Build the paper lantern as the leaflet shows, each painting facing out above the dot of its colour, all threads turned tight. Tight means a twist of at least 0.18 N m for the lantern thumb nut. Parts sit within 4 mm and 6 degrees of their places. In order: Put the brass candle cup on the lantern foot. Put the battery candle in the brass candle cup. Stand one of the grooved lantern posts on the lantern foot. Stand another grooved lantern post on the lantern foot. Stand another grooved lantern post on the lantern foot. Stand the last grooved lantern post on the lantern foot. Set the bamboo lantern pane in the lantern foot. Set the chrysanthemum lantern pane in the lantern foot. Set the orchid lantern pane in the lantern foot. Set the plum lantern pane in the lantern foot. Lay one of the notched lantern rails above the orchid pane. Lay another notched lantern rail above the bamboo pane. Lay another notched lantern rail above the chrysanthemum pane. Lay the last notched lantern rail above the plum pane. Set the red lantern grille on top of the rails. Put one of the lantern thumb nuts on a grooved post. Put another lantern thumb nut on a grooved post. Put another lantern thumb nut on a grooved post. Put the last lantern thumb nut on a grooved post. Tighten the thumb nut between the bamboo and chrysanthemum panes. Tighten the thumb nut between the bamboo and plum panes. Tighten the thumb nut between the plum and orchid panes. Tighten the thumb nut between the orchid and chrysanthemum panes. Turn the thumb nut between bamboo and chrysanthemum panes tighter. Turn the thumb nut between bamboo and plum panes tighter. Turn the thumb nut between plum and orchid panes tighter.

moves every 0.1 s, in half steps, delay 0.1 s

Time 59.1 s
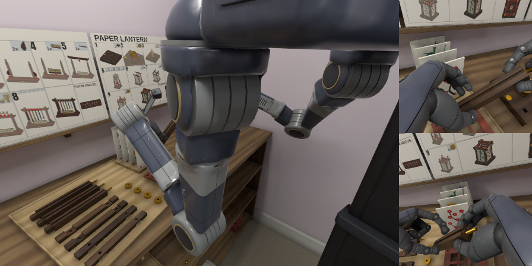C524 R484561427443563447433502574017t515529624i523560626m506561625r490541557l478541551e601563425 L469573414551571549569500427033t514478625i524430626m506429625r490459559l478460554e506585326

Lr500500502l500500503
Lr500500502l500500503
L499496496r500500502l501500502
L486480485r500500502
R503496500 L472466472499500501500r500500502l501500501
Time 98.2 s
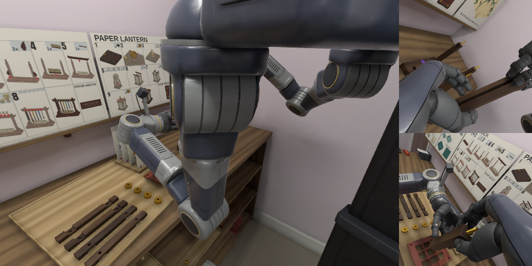C524 R507535426471592473407466484017t515530624i523562625m506562625r490542557l478541552e605544438 L498556420597504526526482405032t515477624i524430625m506429625r490458559l478459553e508583334

Lr500500503
Lr500500502l500500502
L496500496r500500502
L478498491r500500502
R500498500500502500500 L457496485l501500501
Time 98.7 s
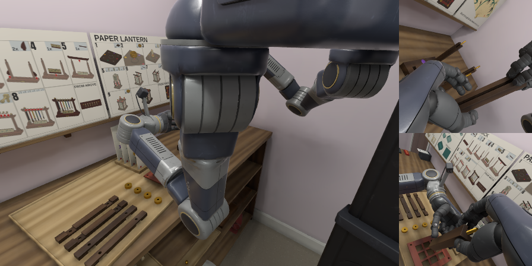C524 R507535426471592473407466484017t515530624i523562625m506562625r490542556l478542551e605544438 L497556419597504526526482405034t515478624i524429625m506429625r490459564l478461558e508583334

R497492503499508499500 L436496480r500501501e478488542
R495486507499516499500 L426496478r500501501l501500501
R495492513499524496500 L437496482
R494502517497532494500 L457496485
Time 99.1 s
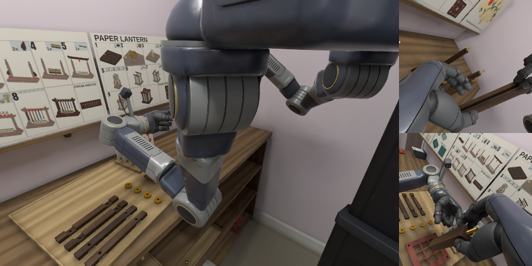C524 R506533427470592474406467490017t515530624i523562625m506562625r490542556l478542551e605543439 L485555416596504526526482405034t515478624i524429625m506429625r490460566l479461559e504581341

R492506518497534494500 L478498491
R492506521497536494500e510486505
R492508521496536493500
R491508519496536493500
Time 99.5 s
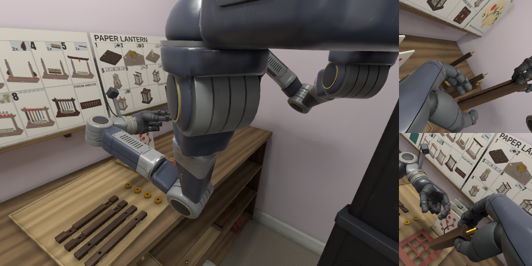C524 R504535432469593480405472514017t515530624i523562625m506562625r490542556l478542551e607541439 L478555414597504526526482405034t515478624i524429625m506429625r490460566l479461559e500579344

R492508518497534494500
R491508519499534493500
R491508519498536491500
R491508519496536493500t500516495r500501499e485478511
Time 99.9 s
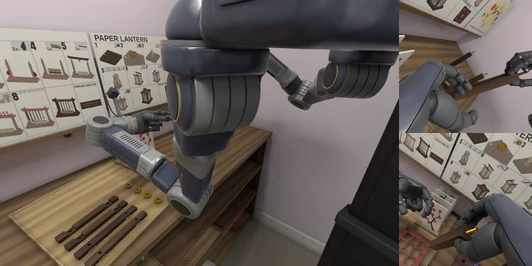C524 R502537437470594485411477540017t515530624i523562625m506562625r490542556l478542551e606538441 L478555414597504526526482405034t515478624i524429625m506429625r490460566l479461559e500579344

R491508519497536494500
R491508519497534494500
R492508518499534493500
R491508519498536491500
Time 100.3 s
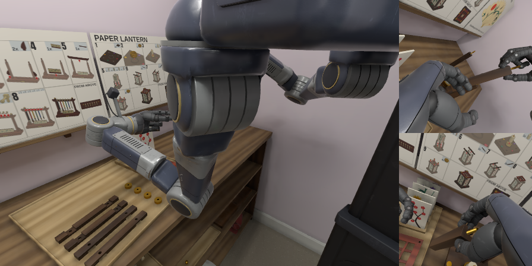C524 R500539442471595491424483563017t515530624i523562625m506562625r490543556l478542551e602534443 L478555414597504526526482405034t515478624i524429625m506429625r490460566l479461559e500579344

R491508519496536493500
R491508519496536493500
R491510519499534493500e463480504
R491510519499534493500e462480503
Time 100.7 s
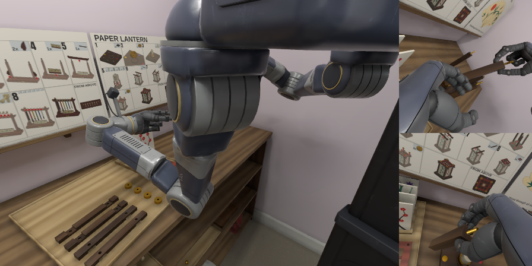C524 R498541448475597496446490583017t515530624i523562625m506562625r490543556l478542551e593529444 L478555414597504526526482405034t515478624i524429625m506429625r490460566l479461559e500579344

R492512521496536493500e460480501
R491512519496536493500
R491512519499534493500
R492512521499534493500
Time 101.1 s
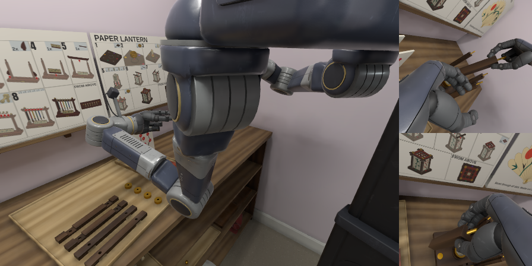C524 R496545453480598499469495595017t515530624i523562625m506562625r490543556l478542551e584526444 L478555414597504526526482405034t515478624i524429625m506429625r490460566l479461559e500579344

R491512522496536493500
R489512521496536493500
R491512519499534493500
R491514519499534493500e457488488
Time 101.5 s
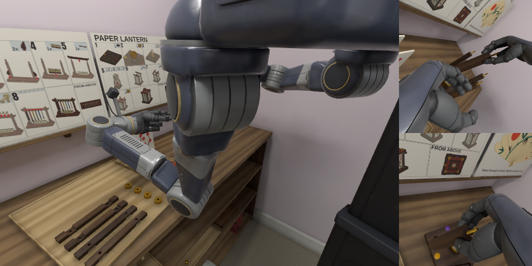C524 R494547457485599501492498600017t515530624i523562625m506562625r490543556l478542551e577524443 L478555414597504526526482405034t515478624i524429625m506429625r490460566l479461559e500579344

R491514522497536494500e455484487
R491512522496536493500
R491512522496534493500
R491512522497534494500
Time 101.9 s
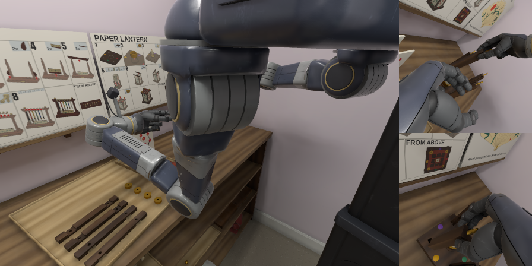C524 R492551462491600502519500598017t515530624i523562625m506562625r490543556l478542551e567521440 L478555414597504526526482405034t515478624i524429625m506429625r490460566l479461559e500579344

R492512521499534493500
R491514519499534493500
R491522519497534494500
R492530518497530494500
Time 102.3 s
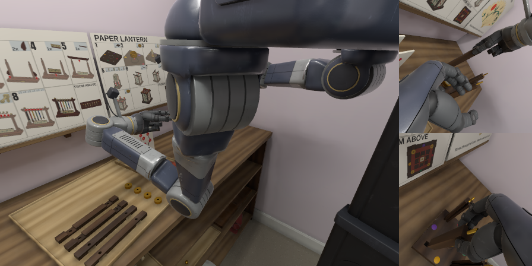C524 R490554467497600501544501590017t515530624i523562625m506562625r490543556l478542551e556519434 L478555414597504526526482405034t515478624i524429625m506429625r490460566l479461559e500579344

R497536511499518496500
R501538504501508499500
R506526500
hold
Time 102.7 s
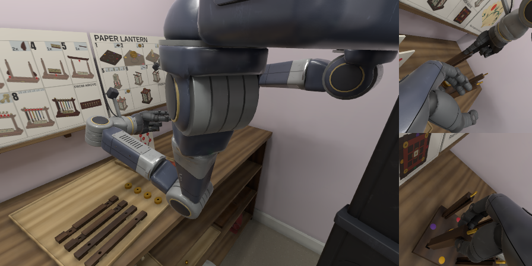C524 R488563470500600500557500582017t515530624i523562625m506562625r490543556l478542551e549521429 L478555414597504526526482405034t515478624i524429625m506429625r490460566l479461559e500579344

hold
hold
R501504499497500500500
R501510499
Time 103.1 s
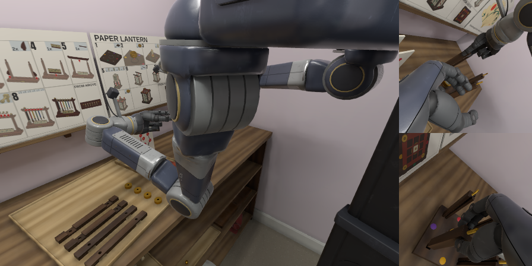C524 R489564470500600499557500582017t515530624i523562625m506562625r490543556l478542551e549521429 L478555414597504526526482405034t515478624i524429625m506429625r490460566l479461559e500579344

R501514499499502499500
R501514499
R503510497
R504508499
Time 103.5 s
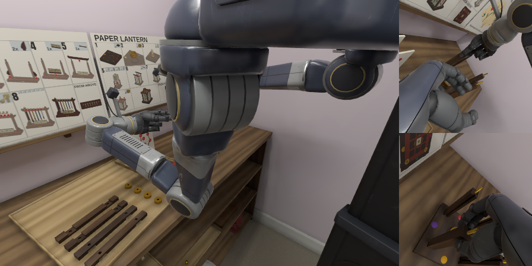C524 R488567470501600499558501581017t515530624i523562625m506562625r490543556l478542551e548522428 L478555414597504526526482405034t515478624i524429625m506429625r490460566l479461559e500579344

hold
hold
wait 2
R504500499
R504504499
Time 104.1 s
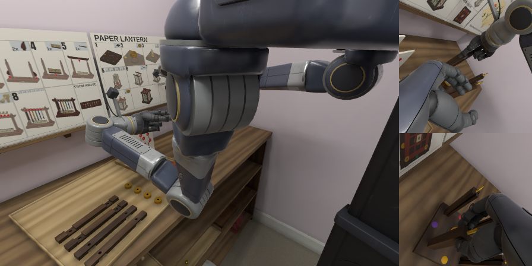C524 R489568470501600499558501581017t515530624i523562625m506562625r490543556l478542551e548522428 L478555414597504526526482405034t515478624i524429625m506429625r490460566l479461559e500579344

R501508499
R501512499
R501516499
R503518497
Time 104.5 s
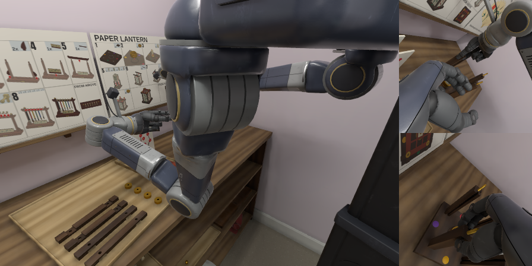C524 R489570471501600499558501581017t515530624i523562625m506562625r490543556l478542551e548523428 L478555414597504526526482405034t515478624i524429625m506429625r490460566l479461559e500579344

R503516497t502516495m500491496
R501508499
R501502499
hold
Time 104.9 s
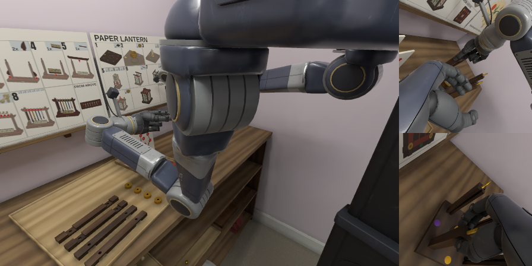C524 R488573470501600499558501581017t515530624i523562625m506562625r490543556l478542551e548525427 L478555414597504526526482405034t515478624i524429625m506429625r490460566l479461559e500579344

hold
L506496497495498507500t500496500i500504500m500505500
L510498496491494514500
L515510492486492521500t500496500i500504500m500505500
L519524491483490526500t500496500i500504500m500505500
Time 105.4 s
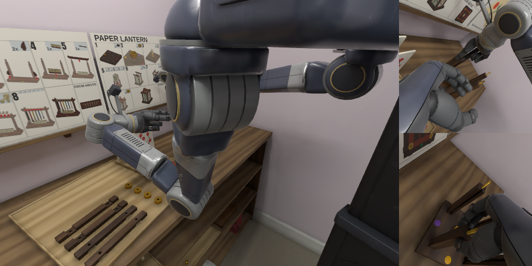C524 R488573470501600499558501581017t515530624i523562625m506562625r490543556l478542551e548525427 L479555414596510528529480406028t515475624i524432625m506433625r490460566l479461559e501579343

L520532492482490530500i500504500
L520534492482490530500t500497500i500504500
L522534491482488530500i500501500m500502500
L522534491482488530500t501493498i499503499m500504498r500500498l500500499
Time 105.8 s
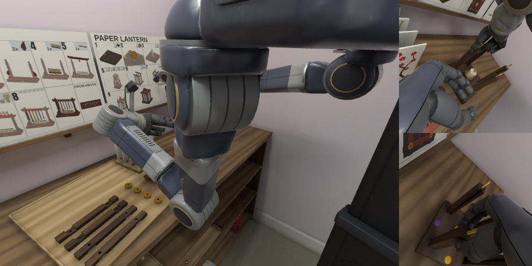C524 R488573470501600499558501581017t515530624i523562625m506562625r490543556l478542551e548525427 L483563413589533532541475412019t515471624i524437625m506437625r490460566l479461559e503582338

L522534494480490529500t500499500i500501500m500501500r501500500l500501500
L522534494480490529500t500495499i500503499m500502499r500500499l500500499
L522534494482490530500t500501500i500499500m500499500r500500501l500500501
L523536493482488530500t500501501i500499501m500498501
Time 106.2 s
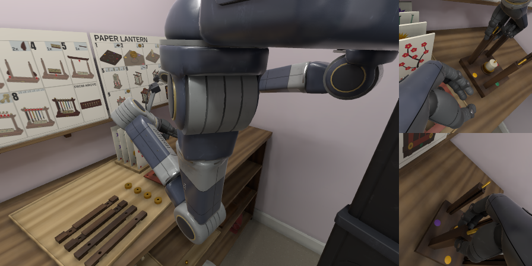C524 R488573470501600499558501581017t515530624i523562625m506562625r490543556l478542551e548525427 L486572411576557532554474420013t515467624i523439625m506440625r490460565l479461559e507584331

L523536493482488530500
L522538494482490530500
L522538494480490529500
L523540495480488529500
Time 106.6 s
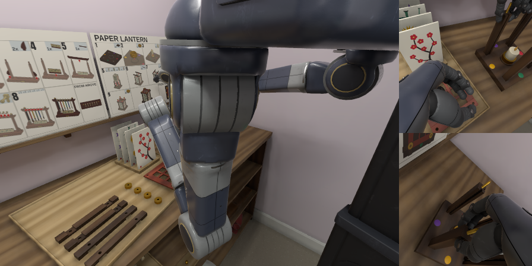C524 R488573470501600499558501581017t515530624i523562625m506562625r490543556l478542551e548525427 L490581410558577528566477428016t515468624i523438626m506438626r490460566l479461560e509585323

L523540495482488530500
L523540495480490532500
L522540494479490530500
L522542494480488529500
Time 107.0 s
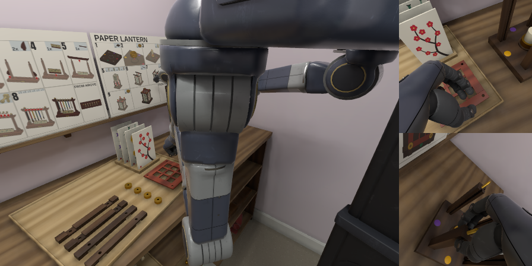C524 R488573470501600499558501581017t515530624i523562625m506562625r490543556l478542551e548525427 L494590408536591520576483437015t515468625i523438626m506438626r490460566l479461560e509585319

L523542495482488530500
L523542495482490530500
L523546495483490529500
L520550495483490526500
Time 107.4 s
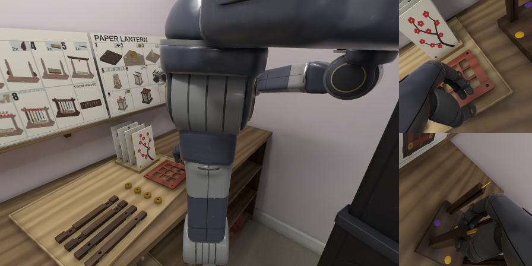C524 R488573470501600499558501581017t515530624i523562625m506562625r490543556l478542551e548525427 L498600407514599508584493446015t515468625i523438626m506438626r490460566l479461560e509585319

L513550496489494518500
L504546499495498507500
L501534499
L501522499500500500500
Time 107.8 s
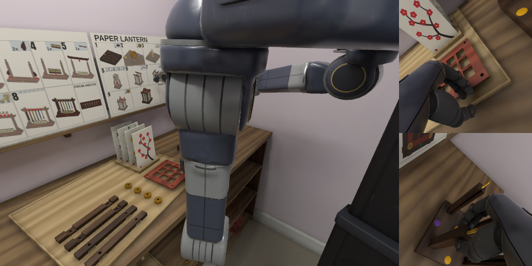C524 R489573471501600499558501581017t515530624i523562625m506562625r490543556l478542551e548525427 L500611406500600501587501450015t515468625i523438626m506438626r490460566l479461560e509585319

L501514499
L501508499
L501504499
Lm500499500
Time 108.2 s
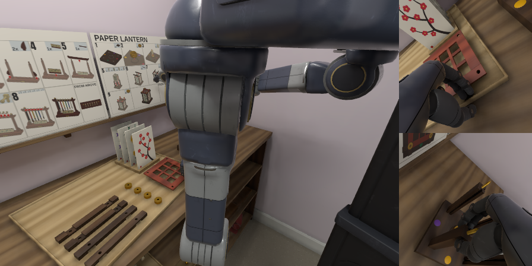C524 R489573470501600499558501581017t515530624i523562625m506562625r490543556l478542551e548525427 L500614406500600501587501450015t515468625i523438626m506438626r490460566l479461560e509585318

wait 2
L504502496m500499500
L507502493i501500500
L513502491i501500499
L519502488
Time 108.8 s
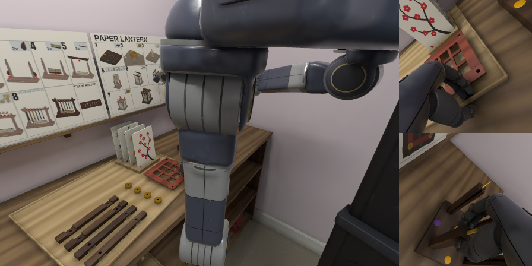C524 R489573470501600499558501581017t515530624i523562625m506562625r490543556l478542551e548525427 L501614406499600501587501451017t515468625i524436626m506438625r490460566l479461560e509585318

L525502483i499502499
L532502479i499505499m499504499
L539504475m499506498
L542504472i499508498m499507498
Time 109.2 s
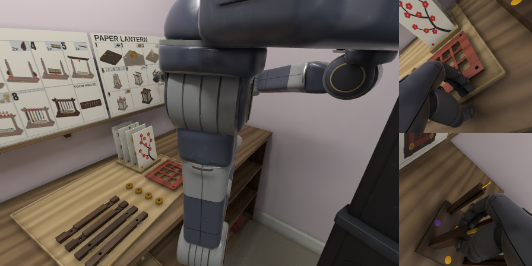C524 R488573471501600499558501581017t515530624i523562625m506562625r490543556l478542551e548525427 L504614403499600501587501451021t515468625i525433626m506432626r490460566l479461560e508586316

L545504472i498509498m500508498
L544504474m500509498
L541502476i499509498m500509497
L538502476i499508498m500509497
